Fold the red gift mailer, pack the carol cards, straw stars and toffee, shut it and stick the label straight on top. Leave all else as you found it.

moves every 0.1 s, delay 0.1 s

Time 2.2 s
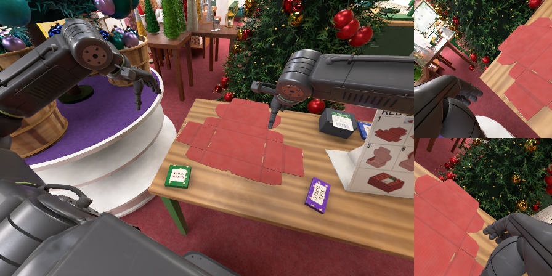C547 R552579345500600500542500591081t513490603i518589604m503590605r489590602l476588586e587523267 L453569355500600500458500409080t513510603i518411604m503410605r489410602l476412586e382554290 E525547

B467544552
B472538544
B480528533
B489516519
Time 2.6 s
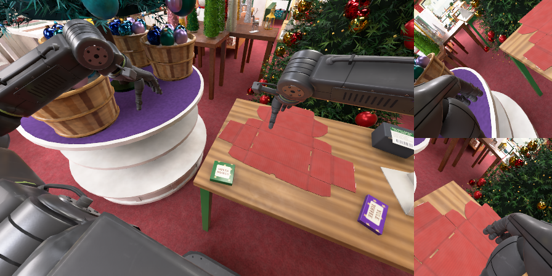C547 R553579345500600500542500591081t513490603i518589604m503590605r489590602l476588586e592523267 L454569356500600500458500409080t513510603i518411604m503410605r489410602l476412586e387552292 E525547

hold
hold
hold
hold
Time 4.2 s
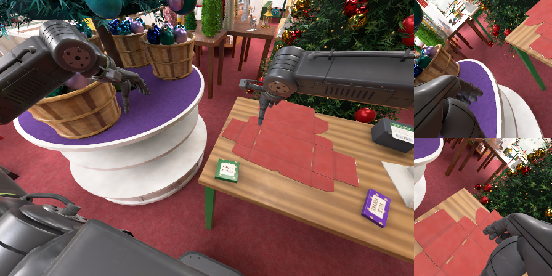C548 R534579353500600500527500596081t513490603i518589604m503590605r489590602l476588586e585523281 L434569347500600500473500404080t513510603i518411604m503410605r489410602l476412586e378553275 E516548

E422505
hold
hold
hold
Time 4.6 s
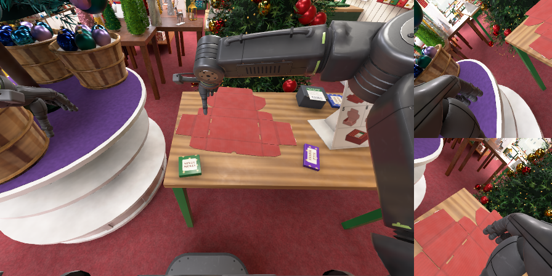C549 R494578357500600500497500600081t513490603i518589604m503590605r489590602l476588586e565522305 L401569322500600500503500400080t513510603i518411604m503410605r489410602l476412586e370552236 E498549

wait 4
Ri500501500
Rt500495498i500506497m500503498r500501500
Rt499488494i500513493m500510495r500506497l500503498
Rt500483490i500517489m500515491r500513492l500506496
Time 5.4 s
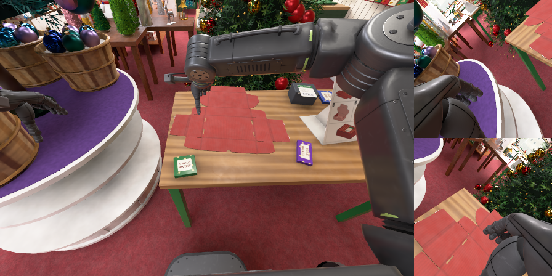C549 R492578357500600500495500600081t513487602i518591604m503591604r489591602l476588586e564522305 L400569321500600500505500400080t513510603i518411604m503410605r489410602l476412586e370552234 E497549

Rt498485488i500516488m500515489r500515490l498513489
Rt500490491i500512490m500511491r500514489l498513488
Ri500508492m500507494r500508493l499509491
Rt501498498i500503497r500505496
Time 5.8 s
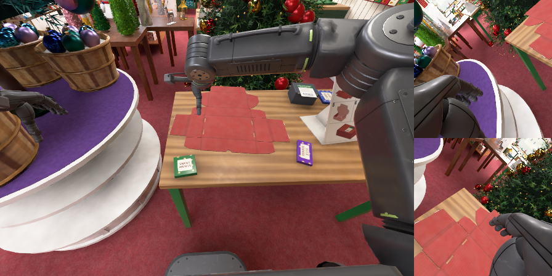C549 R492578357500600500495500600081t512470590i518609592m503609592r489608590l475601575e564522305 L400569321500600500505500400080t513510603i518411604m503410605r489410602l476412586e370552234 E497549

Ri500500499l499504495
R501500499
R499503496499497499500
R496510491496491497500e499512505
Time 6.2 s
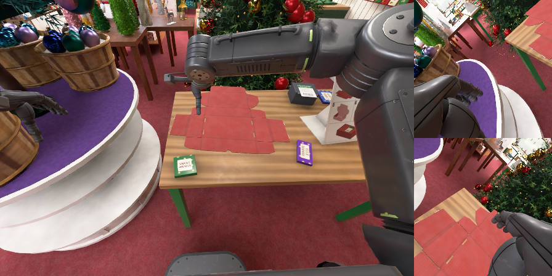C549 R492578357500600500495500600081t512469589i518610590m503611591r489611588l474605570e564522306 L400569321500600500505500400080t513510603i518411604m503410605r489410602l476412586e370552234 E497549

R491518484493482495500e500521508
R487526478489473494500e500531511
R483532471487464493500e500540512
R482535466487457494500e500549512
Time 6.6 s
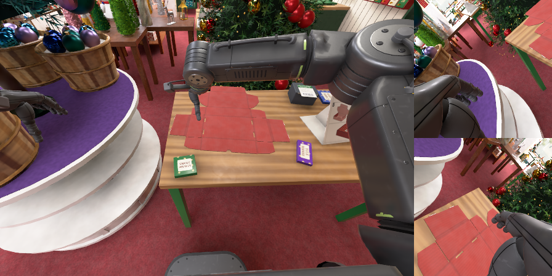C549 R489585352507599492473510596081t512469589i518610590m503611591r489611588l474606569e564531309 L400569321500600500505500400080t513510603i518411604m503410605r489410602l476412586e370552234 E497549

R482537463488451496500e501555510
R484535463489447500500e503561507
R486533464491446504500e505564502
R488530467495447508500e504565498
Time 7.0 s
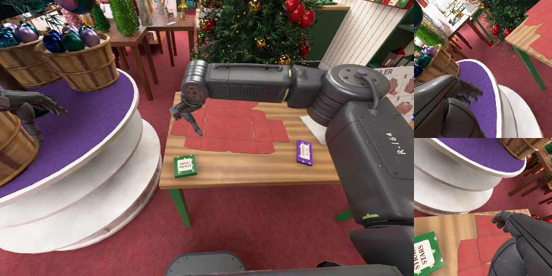C549 R483598339519597485426524563081t512469589i518610590m503611591r489611588l474606569e565551311 L400569321500600500505500400080t513510603i518411604m503410605r489410602l476412586e370553234 E497549

R491527472498450511500e504562494
R493523477501455514500e503557491
R496519482502461514500e503549489
R498516486504469514500e503542488
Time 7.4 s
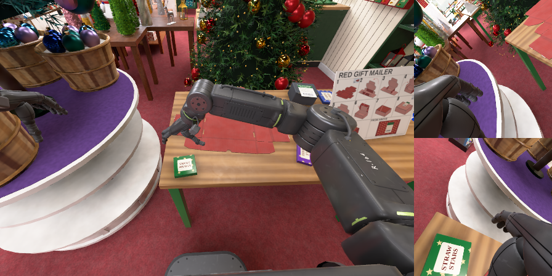C549 R479605331515599492403516516081t512469589i518610590m503611591r489611588l474606569e566566310 L400569321500600500505500400080t513510603i518411604m503410605r489410602l476412586e370552234 E497549

R500513490504477512500e503533489
R500509493503485509500e502522492
R501504496502492505500e500512496
hold
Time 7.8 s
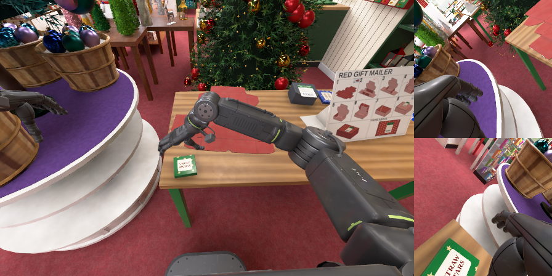C549 R478611327501600500401501484081t512469589i518610590m503611591r489611588l474606569e568579306 L400569321500600500505500400080t513510603i518411604m503410605r489410602l476412586e370552234 E497549

R501500499500499500500
hold
hold
hold
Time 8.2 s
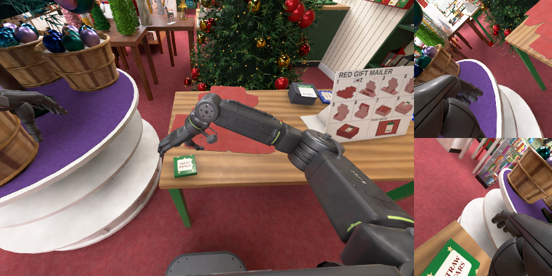C549 R478611327500600500402500482081t512469589i518610590m503611591r489611588l474606569e568580306 L400568321500600500505500400080t513510603i518411604m503410605r489410602l476412586e370552234 E497549

hold
hold
R502499498
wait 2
R501499499
hold
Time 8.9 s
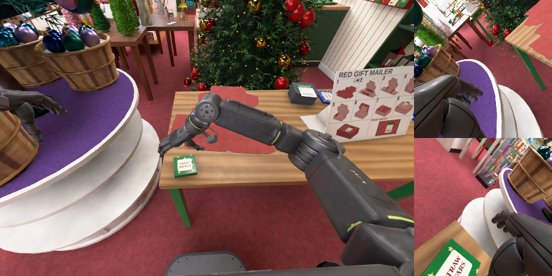C549 R478611327500600500402500482081t512469589i518610590m503611591r489611588l474606569e568580306 L400569321500600500505500400080t513510603i518411604m503410605r489410602l476412586e370552234 E497549

hold
R501513499t500503503i500497503m500496503r500496503l501497504
R501526499t500509507i500491507m500491507r500490507l502493508
R501537499501499500500t500511509i500489509m500488509r500488509l502490510
R500538499t500509506i500492506m500490507r500495504l501496505
R500532499t500506504i500495504m500495504r500495503l501496504
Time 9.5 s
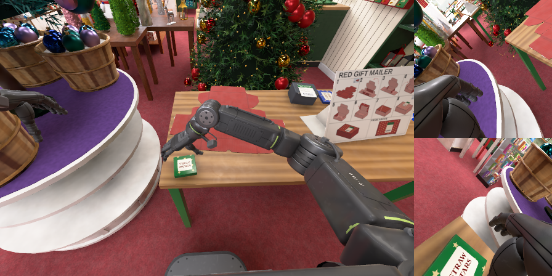C549 R478619327500600500402500482081t512478597i518601597m503601598r489601596l476597578e567585303 L400568321500600500505500400080t513510603i518411604m503410605r489410602l476412586e370552234 E497549

R501527499t500502501i500497501m500499500r500497502
R501522499t501509503i500489504m500495501
R501520499t500497498i500499501m500499501
R501513499t500499500i500503499m500501500
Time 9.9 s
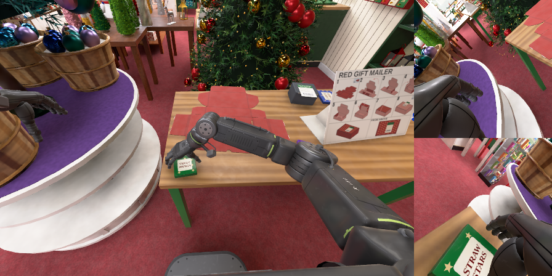C549 R478629327500600500402500481081t513485600i517592601m503596601r489598598l477595581e567588302 L400569321500600500505500400080t513510603i518411604m503410605r489410602l476412586e370552234 E497549

Rt500512504i500495502m500497501
Rt500499500i500501499m500501500
Rt500497499m500501500
Rt500493497
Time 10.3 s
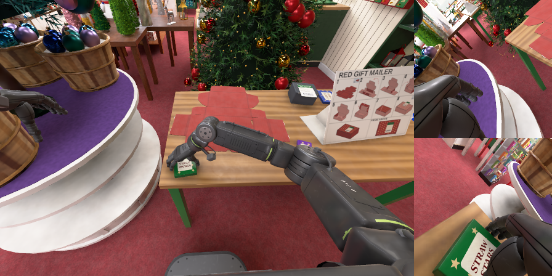C549 R478632327500600500402500481081t513489602i517592602m503595601r489597598l477595581e567589301 L400569321500600500505500400080t513510603i518411604m503410605r489410602l476412586e370552234 E497549

Rt500501500i500499501m500498501r500497502l500492505
Rt500508504i500492505m500492504r500491504l500491506
Rt500511505i500489505m500488504r500488504
Rt500511503i500488503m500489502r500488502l500494504
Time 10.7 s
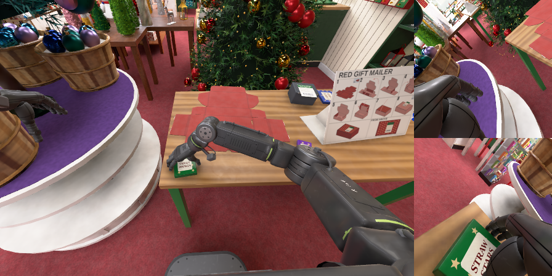C549 R478632327500600501402500481081t512487602i518592603m503592604r490592601l477587586e567589301 L400569321500600500505500400080t513510603i518411604m503410605r489410602l476412586e370552234 E497549

Rt500507502i500496502m500501500r500497501l500499501
Rt500507502
R501500500t500511503i500497501m500500501r500498500l500499500
Rt500511503i500493502r500498500l500498501
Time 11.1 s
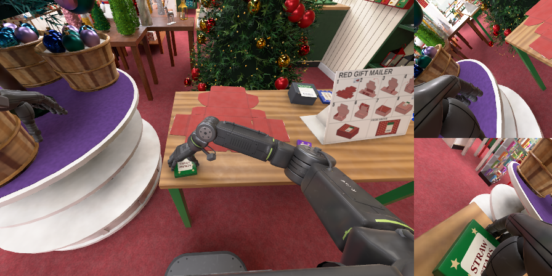C549 R478632327500600500402500481081t512491603i518589604m503590605r489587602l476585587e567589301 L400569321500600500505500400080t513510603i518411604m503410605r489410602l476412586e370552234 E497549

Rt500512503i500492503m500496501
Rt500514503r500497501
Rt500516503i500491502
hold
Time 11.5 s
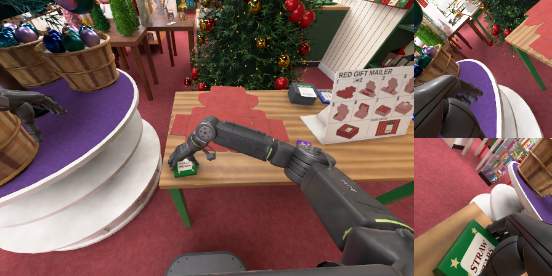C549 R478631327500600501402501481081t513491604i518589604m503587606r489586602l476583588e567589301 L400569321500600500505500400080t513510603i518411604m503410605r489410602l476412586e370552234 E497549

Ri499491503
Rt499516503i499491503m500497500
R501498499500500501500
R501487499500501501500t499518503i500488503m500496500r500496501
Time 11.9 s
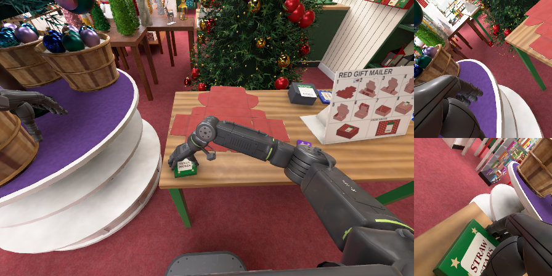C549 R478631327500600500402500481081t512492604i517589604m503587605r489586602l476583588e567589301 L400569321500600500505500400080t513510603i518411604m503410605r489410602l476412586e370552234 E497549

R504475501500502502500
R519476508499505501500t500521503i500488503
R536487516498509500500t500522503i500488503m500496501
R550497521497512500500t500523503i500487503e536493491
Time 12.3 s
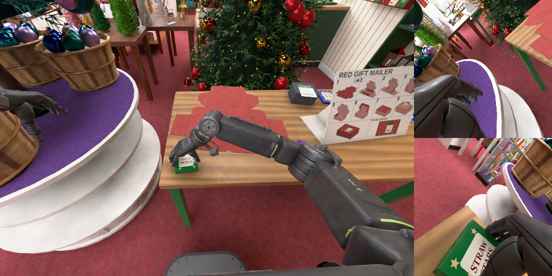C549 R483625330499600500401499486081t512493604i518588605m503587605r489586602l476583588e572587301 L400569321500600500505500400080t513510603i518411604m503410605r489410602l476412586e370552234 E497549

R557501523497514500500t500524503i499486503m500495501
R559502522498514499500
R560502521498515499500t500526503i499485504m500494501r501495501
R560501519498515499500t500527503i500484504
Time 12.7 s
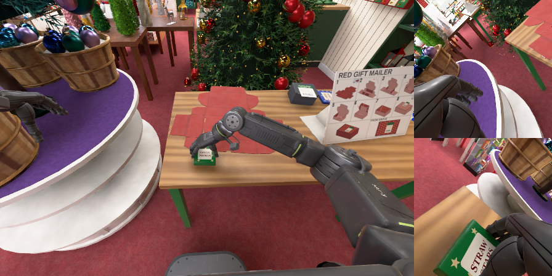C549 R503626338499600497400499503081t512493604i517588604m503587606r489586602l476583588e586585296 L400569321500600500505500400080t513510603i518411604m503410605r489410602l476412586e370553234 E497549

R561500518498515499500t500529503i500483504m500493501
R561500515499515499500
R562499514499515499500t501532502i499482503r500495501
R562499511499515500500t501533502i499481504
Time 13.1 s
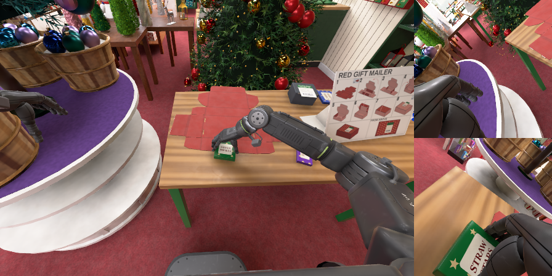C549 R523626344499600495402500522081t512492604i518588605m503586606r490586603l476583588e598583289 L400569321500600500505500400080t513510603i518411604m503410605r489410602l476412586e370553234 E497549

R563498509499515500500t501534502m501492500e531488477
R563498508499516499500t500535501i500479504r501494501e530486476
R563497506499516499500e528485476
R563497504499516499500t500537501i499478504m500491500
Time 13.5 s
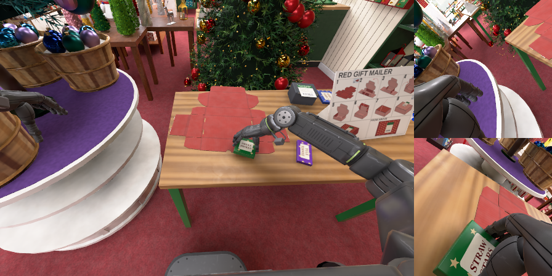C549 R542626346498600494407500537081t513493604i518588605m504586606r490586603l476583588e606580282 L400569321500600500505500400080t513510603i518411604m503410605r489410602l476412586e370553234 E497549

R563496502500516499500t501539500i499478503
R563495500500516499500t501540500i499477503m500490500r500493501
R563495498500516499500
R562494497500517499500t501542499i499476503m500489500
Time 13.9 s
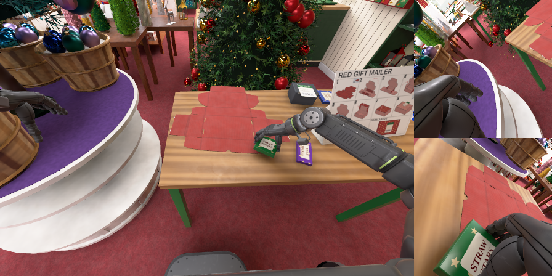C549 R567624347497600494417501556080t513494605i518587605m503586606r490586603l476583588e617574271 L400569321500600500505500400080t513510603i518411604m503410605r489410602l476412586e370552234 E497549

R562495495500517499500
R562495493500517499500t501544498i499475503m500488500r500492501
R562495491500517499500t501545498m501488501
R562494489501517498500t501546497i500474503m501487500
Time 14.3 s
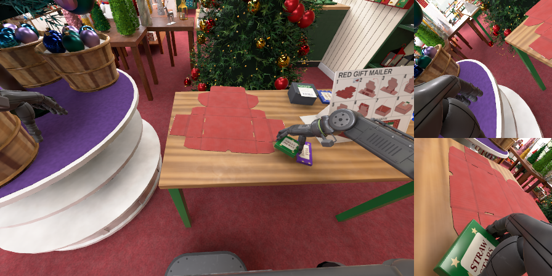C549 R588622346497600495431502572079t513494605i517587605m503586606r489586603l476583588e623568261 L400569321500600500505500400080t513510603i518411604m503410605r489410602l476412586e370552234 E497549

R562494487501517498500t501548497i500473504m501487501r501491501
R561494485501517498500
R560494483501517498500
R560494482501517498500
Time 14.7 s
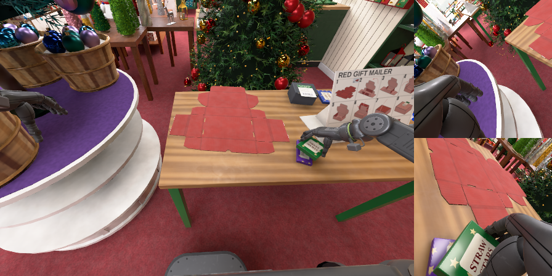C549 R609621341498600497447502585080t513494605i518588605m503586606r490586602l476583588e626560252 L400569321500600500505500400080t513510603i518411604m503410605r489410602l476412586e369552234 E497549

R558493480501517498500
R554496480502516498500
R546503482502515498500
R530517488502512498500
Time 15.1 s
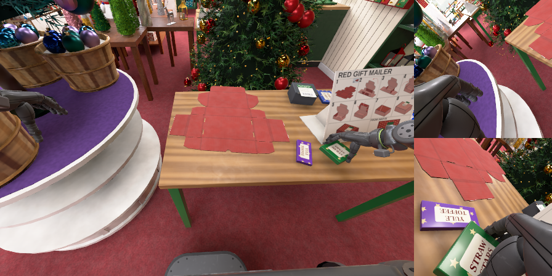C549 R628620335499600499464501593080t513494605i518588605m503586606r490585602l476583588e628553245 L400569321500600500505500400080t513510603i518411604m503410605r489410602l476412586e369552234 E497549

R515530494502509499500
R504533498501505500500
R500528499
R499516499
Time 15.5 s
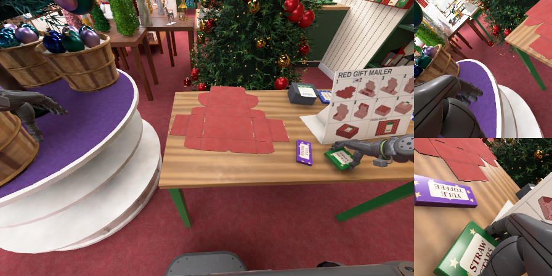C549 R632629334499600500472500596080t513494605i518588605m503586606r490585602l476583588e628554245 L400569321500600500505500400080t513510603i518411604m503410605r489410602l476412586e369552234 E497549

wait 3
R500501499
hold
hold
Rt500536501i499479504m500491501r500493501
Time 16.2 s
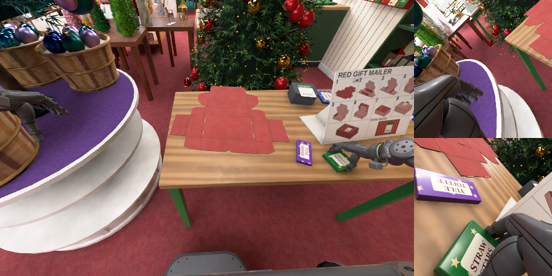C549 R632631334499600500472500596081t512493604i517588604m503586606r489585602l476583588e628556246 L400569321500600500505500400080t513510603i518411604m503410605r489410602l476412586e370552234 E497549

Rt500512502i500493502m500497500r500498500
Rt500499500i500501500m500501500r500501500
Ri500501500r500502500l500501499
Rt500501500i500502499m500502499r500502500l500502499
Rt500501500i500502499m500502499r500502500l500503499
Rt500496498i500505497m500506497r500506498l500506496
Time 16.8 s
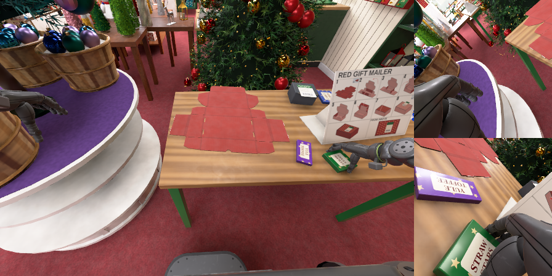C549 R632632334500600500472500596081t512491604i518591603m503588605r489588602l476585587e628556246 L400569321500600500505500400080t513510603i518411604m503410605r489410602l476412586e369552234 E497549

Rt500490495i500508495m500510495r500509496l500508495
Ri500505497m500508496l500508495
Rt500495497i500502499m500504498
Rl500503497
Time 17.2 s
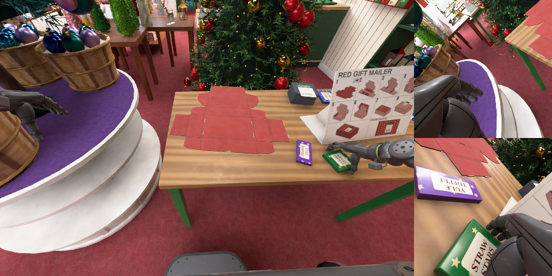C549 R632632334500600500472500596081t512482599i518597600m503597601r489597598l477593582e628556246 L400569321500600500505500400080t513510603i518411604m503410605r489410602l476412586e369552234 E497549

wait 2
Rl499503498
R499497499
R499487499
R498476500501500500500
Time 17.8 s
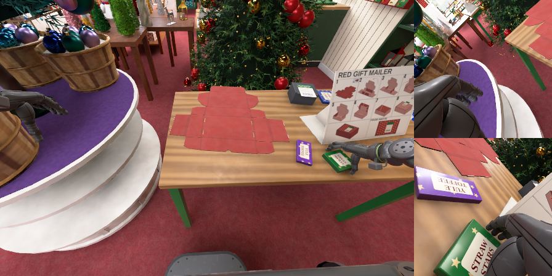C549 R632631334500600500472500596081t512482599i518597600m503597601r489597598l476595581e628555246 L400569321500600500505500400080t513510603i518411604m503410605r489410602l476412586e369552234 E497549

R488473508503499502500
R476476517505497504500l500499500
R465482526507496507500
R459484530508495507500
